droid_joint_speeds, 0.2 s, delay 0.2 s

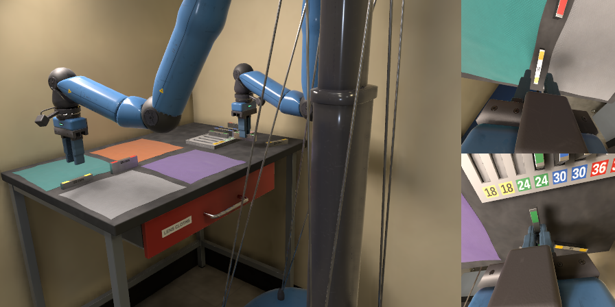R joints 6 -8 120 0 -113 -6, 371 -245 850, -1 0 -100, 1 -100 0, 11. L joints 16 21 89 0 -110 -103, 538 346 877, 0 0 -100, -100 -5 0, 30. Torso joints 688. Base. Camera -506 885 1210, 62 -73 -29, -77 -64 -3

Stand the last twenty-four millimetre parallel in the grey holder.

[-0.07, 0.50, -0.56, 0.00, 0.05, 0.07, 1.00, 0.00, 0.00, 0.00, 0.00, 0.00, 0.00, 0.68, 0.000, 0.000, 0.000, 0.00]
